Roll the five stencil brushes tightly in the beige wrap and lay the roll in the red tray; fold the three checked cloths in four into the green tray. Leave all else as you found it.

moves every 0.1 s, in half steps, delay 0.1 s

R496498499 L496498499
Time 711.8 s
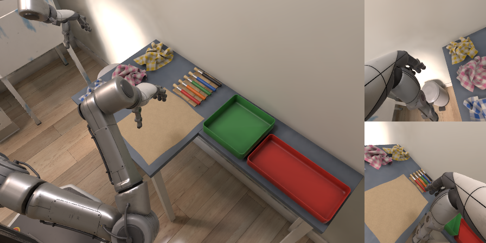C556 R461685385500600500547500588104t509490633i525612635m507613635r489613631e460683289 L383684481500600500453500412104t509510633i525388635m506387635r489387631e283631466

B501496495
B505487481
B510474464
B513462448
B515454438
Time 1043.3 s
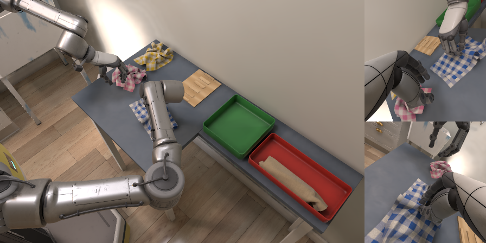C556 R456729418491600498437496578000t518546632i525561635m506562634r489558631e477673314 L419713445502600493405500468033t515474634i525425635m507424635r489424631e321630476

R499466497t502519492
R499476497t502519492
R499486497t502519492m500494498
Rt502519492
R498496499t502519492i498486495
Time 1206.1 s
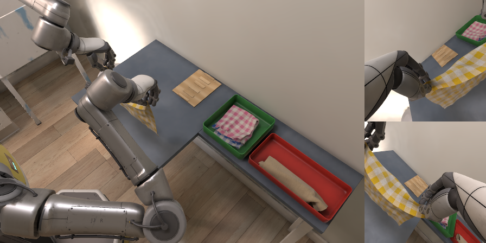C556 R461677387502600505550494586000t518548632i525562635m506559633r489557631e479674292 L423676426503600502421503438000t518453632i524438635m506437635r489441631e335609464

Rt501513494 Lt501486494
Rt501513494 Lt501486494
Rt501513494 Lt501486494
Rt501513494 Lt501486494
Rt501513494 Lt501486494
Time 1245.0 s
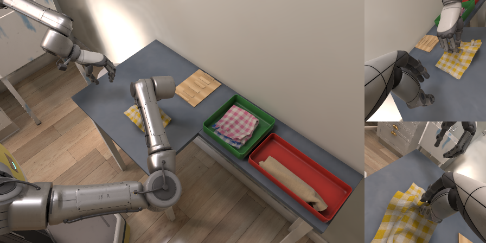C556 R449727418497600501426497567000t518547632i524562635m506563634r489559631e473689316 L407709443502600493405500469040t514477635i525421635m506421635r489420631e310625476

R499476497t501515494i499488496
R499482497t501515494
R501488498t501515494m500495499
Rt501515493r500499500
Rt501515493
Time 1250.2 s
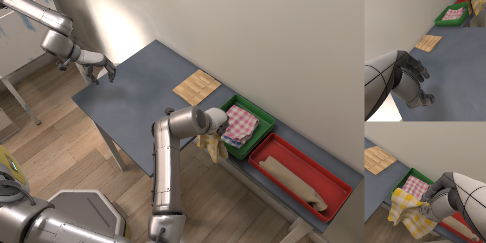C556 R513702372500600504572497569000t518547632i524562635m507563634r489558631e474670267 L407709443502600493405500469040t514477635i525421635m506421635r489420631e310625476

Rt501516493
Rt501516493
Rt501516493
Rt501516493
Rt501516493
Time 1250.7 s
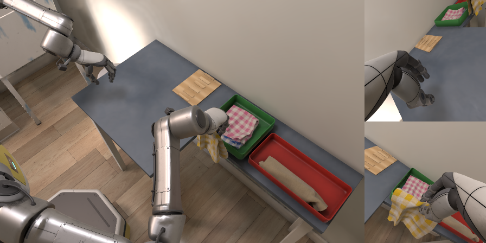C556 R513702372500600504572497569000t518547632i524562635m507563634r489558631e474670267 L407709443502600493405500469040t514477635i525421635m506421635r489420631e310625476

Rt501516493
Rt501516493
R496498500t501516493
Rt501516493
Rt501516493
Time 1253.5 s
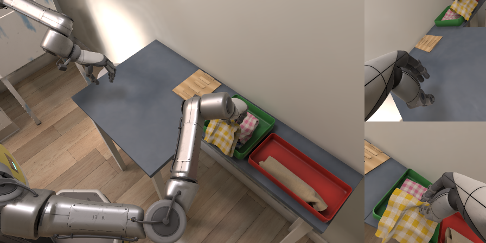C556 R532715391495600499572504569000t518547632i524562635m507563634r489558631e478678296 L407709443502600494405500469040t514477635i525421635m506421635r489420631e310625476

R524518526t501516493
R524516526498500499500t501516493
R523516524497500501500t501516493
R523516524t501516493
R521516523t501516493
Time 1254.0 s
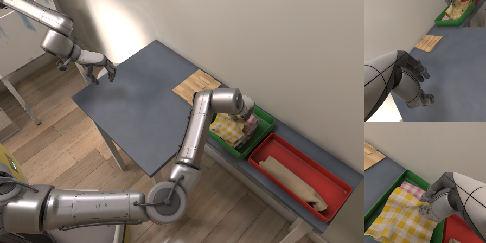C556 R539720398493600497572507569000t518547632i524562635m507563634r489558631e477678308 L407709443502600494405500469040t514477635i525421635m506421635r489420631e310625476

R521514523500500500500t501516493
R520514520497500501500t501516493
R518512520t501516493
R517514517t501516493
R515512516500500500500t501516493
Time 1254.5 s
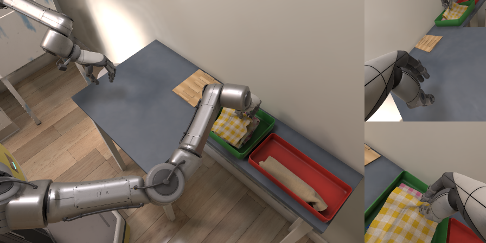C556 R545725404492600495572509569000t518547632i524562635m507563634r489558631e476678320 L407709443502600493405500469040t514477635i525421635m506421635r489420631e310625476

R513512516t501516493
R514510514t501516493
R511510511498502499500t501516493
R506506507t501516493
R500502504500500500500t501516493
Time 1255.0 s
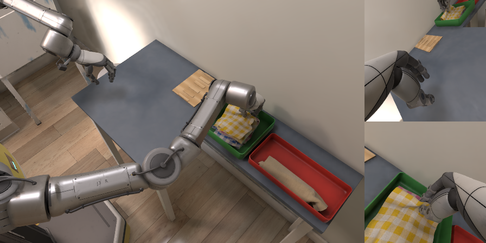C556 R549728408491599495572510569000t518547632i524562635m507563634r489558631e473676330 L407709443502600493405500469040t514477635i525421635m506421635r489420631e310625476

Rt501516493
Rt501516493
R497496497t501516493
Rt501516493
Rt501516493
Rt501516493
Rt501516493
Rt501516493
Rt501516493
Rt501516493
Rt501516493
Rt501516493
Rt501516493
Rt501516493
Rt501516493
Rt501515494m499495498
Rt501515494
Rt501514494i498488495
R497496497t500509497i499491497m500496499r500501500
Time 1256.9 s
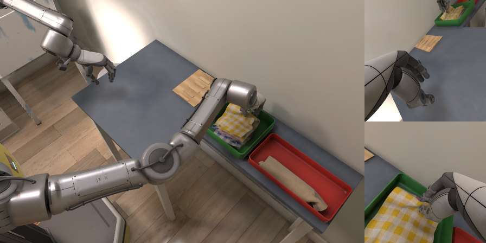C556 R549728408491599495572510569000t518546632i525562635m506562635r489559631e473676331 L407709443502600493405500469040t514477635i525421635m506421635r489420631e310625476

Rt499498500i500497499m500499500r500504500
Rt498490502i500502500m500502501r500507500
Rt498489502i500503500m500503500
Rt498490502
R496496499t499496501r500502500
Rt500497500i500503500m500503500r500503500
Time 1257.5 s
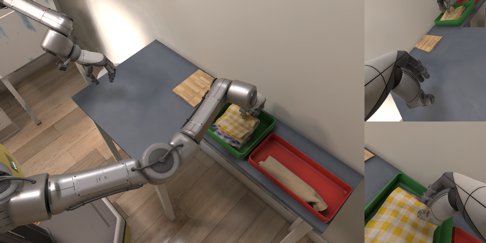C556 R549728408491599495572510569015t516535635i525565635m506565635r489565631e473676331 L407709443502600493405500469040t514477635i525421635m506421635r489420631e310625476

R498496499
hold
Rt500499500i500501500r500502500
R497492497t500499500i500501500m500501500
R496486499t500499500i500502500m500502500r500502500
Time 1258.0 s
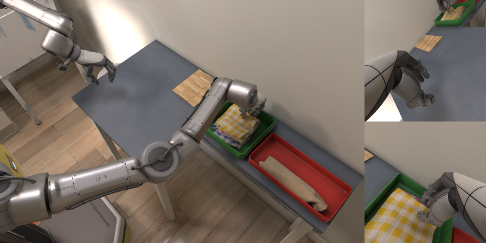C556 R550728408491599495572510569019t516533634i525568635m506568635r489569631e473675331 L407709443502600493405500469040t514477635i525421635m506421635r489420631e310625476

R498480499t500499500
R498476499t500499500
R497474497
R495470496
R490466492
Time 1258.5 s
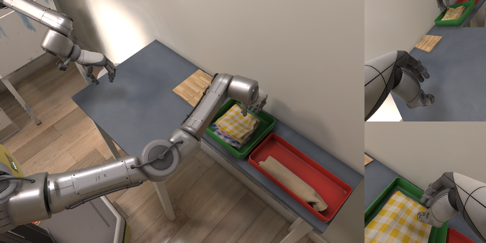C556 R550722408491599495572510569022t515532634i525570635m506570635r489570631e473673331 L407709443502600493405500469040t514477635i525421635m506421635r489420631e310625476

R485462490
R482462485e512488474
R479462482501498503500e512486473
R472464477e512492462
R465468474500496504500
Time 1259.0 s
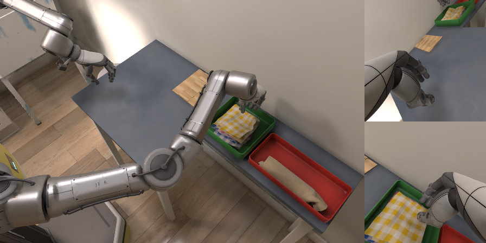C556 R546713405490599495571510570022t515532634i525570635m506570635r489570631e477671321 L407709443502600493405500469040t514477635i525421635m506421635r489420631e310625476

R458470469500494504500
R456470469500494504500
R455470466500494504500
R455470466500494506500
R454470468500494506500
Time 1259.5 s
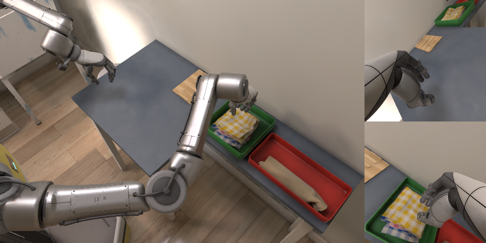C556 R535706397488599495567512573022t515532634i525570635m506570635r489570631e479671306 L407709443502600493405500469040t514477635i525421635m506421635r489420631e310625476

R458472469500494504500
R466478477500496504500
R477484483499496504500
R486490491
hold
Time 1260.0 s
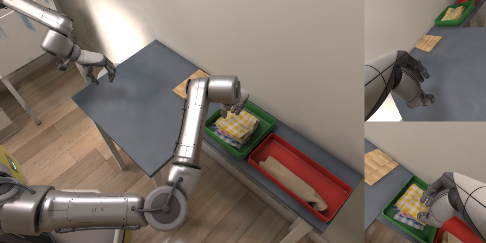C556 R528701392485599494564514575022t515532634i525570635m506570635r489570631e479669298 L407709443502600493405500469040t514477635i525421635m506421635r489420631e310625476

hold
hold
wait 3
R499498502
hold
hold
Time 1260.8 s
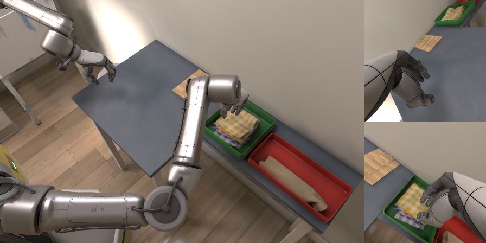C556 R528701392485599494564514575022t515532634i525570635m506570635r489570631e479669299 L407709443502600493405500469040t514477635i525421635m506421635r489420631e310625476

hold
R493496495t500499500i500501500m500501500r500501500
R490496492503502499500t500498500i500502500m500502500r500502500
R485494488503504499500t499497500i500503500m500503500r500503500
R480492484501504498500t500498500i500501500m500501500r500502500
R477490481501504498500t499496500i500504500m500504500r500504500
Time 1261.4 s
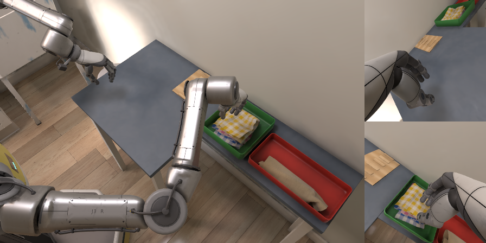C556 R526701390486599495566513574026t515530634i525572635m506572635r489572631e479670295 L407709443502600493405500469040t514477635i525421635m506421635r489420631e310625476

R475490480501504496500t500498500i500501500m500501500r500501500
R476490478501506496500t499496500i500505500m500504500r500504500e500492472
R473490479501506498500t500499500i500501500m500501500r500501500e498492471
R474490478503506499500t499496500i500504500m500504500r500504500e498498476
R474490478503504499500t500499500i500501500m500501500r500501500
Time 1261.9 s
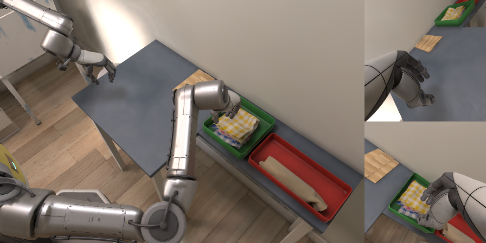C556 R520699385488599497569510571034t515526634i525576635m506576635r489576631e479669286 L407709443502600493405500469040t514477635i525421635m506421635r489420631e310625476

R476490478501504498500t499496500i500504500m500504500r500504500
R475490480501506498500t500499500i500501500m500501500r500501500
R475490480501506496500t499496500i500504500m500504500r500504500
R473490479501506496500t500499500i500501500m500501500r500501500
R474490478t499496500i500504500m500504500r500504500
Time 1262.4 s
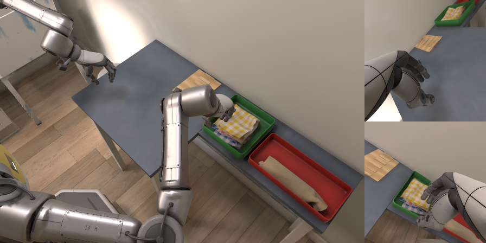C556 R514697380492600499573507568043t514522634i525580635m506580635r489581631e477668279 L407709443502600493405500469040t514477635i525421635m506421635r489420631e310625476

R476490478501504498500t500499500i500501500m500501500r500501500
R476492478501506498500t499496500i500504500m500504500r500504500
R475490480501506498500t500499500i500501500m500501500r500501500
R473488479503504499500t499496500i500504500m500504500r500504500
R473490479501504496500t500499500i500501500m500501500r500501500
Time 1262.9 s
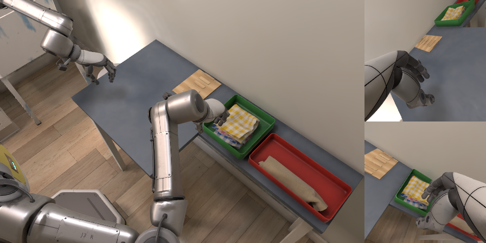C556 R508694374494600501576504564049t513518634i525584635m506584635r489584631e476667272 L407709443502600493405500469040t514477635i525421635m506421635r489420631e310625476

R473492479501506496500t499496500i500504500m500504500r500504500
R475490480501506498500t500499500i500501500m500501500r500501500
R476490478501504498500t499496500i500504500m500504500r500504500
R476490478501504498500t500499500i500501500m500501500r500501500
R475490480501506498500t499496500i500504500m500504500r500504500
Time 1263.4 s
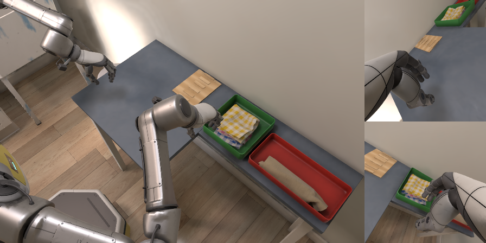C556 R502693370496600502579501561057t513515634i525588635m506588635r489588631e474665266 L407709443502600493405500469040t514477635i525421635m506421635r489420631e310625476

R477492483501504498500t500499500i500501500m500501500r500501500
R483492487501502498500t499495500i500504500m500504500r500504500
R488494491501502498500t499493500i500506500m500506500r500506500
Rt498490499i500509500m500509500r500510500
Rt498489499i500511500m500511500r500511500
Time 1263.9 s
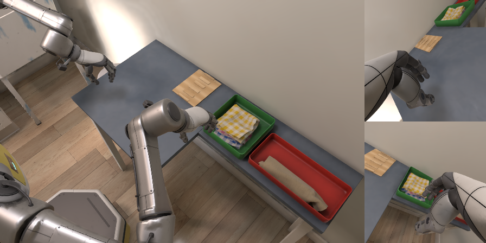C556 R498691366498600503581499559069t512508634i525594636m506594635r489594631e473664263 L407709443502600493405500469040t514477635i525421635m506421635r489420631e310625476

Rm500509500r500508500
Rt499495500i500505500m500505500
hold
Rr500501500
hold
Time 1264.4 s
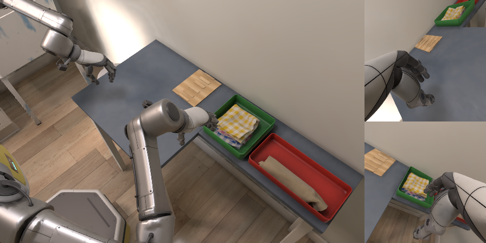C556 R498691366498600503581500559089t510498634i525604636m506603635r489604631e473664263 L407709443502600493405500469040t514477635i525421635m506421635r489420631e310625476

hold
hold
hold
hold
hold
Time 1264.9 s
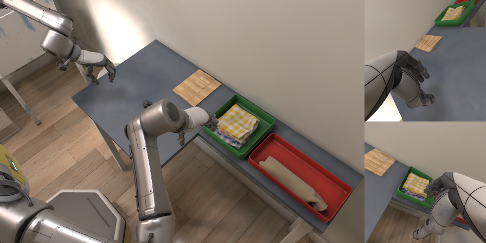C556 R498691366498600503581500559089t510498634i525604636m506603635r489604631e473664263 L407709443502600493405500469040t514477635i525421635m506421635r489420631e310625476

done
